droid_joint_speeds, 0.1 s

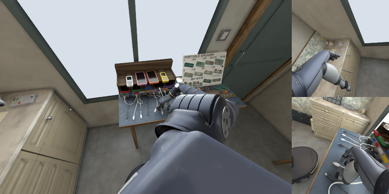R joints -36 50 25 82 105 -75 -73, 250 -482 17, -20 28 -94, 76 65 4, 8, tips 17 31 106, 18 64 108, 6 44 74, -10 40 66, -21 39 59. L joints 84 15 -50 88 45 -108 51, 608 60 454, 0 0 -100, -100 0 0, 96, tips 15 12 123, 21 -106 124, 4 -106 125, -13 -107 122, -28 -104 102. Torso joints 844. Base. Head -53 50. Camera 97 -62 691, 39 -51 -76, -79 -61 0

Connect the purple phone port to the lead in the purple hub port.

[-0.02, -0.15, -0.02, 0.10, -0.09, 0.22, 0.17, 0.92, 0.000, 0.000, 0.000, 0.000, 0.000, 0.000, 0.000, 0.000, 0.000, 0.000, 0.000, 0.000, 0.000, 0.000, 0.000, 0.00, 0.00, 0.00, 0.00, 0.00, 0.00, 0.00, 0.00, 0.000, 0.000, 0.000, 0.000, 0.000, 0.000, 0.000, 0.000, 0.000, 0.000, 0.000, 0.000, 0.000, 0.000, 0.000, 0.000, 0.000, 0.000, 0.00, 0.00, 0.00]
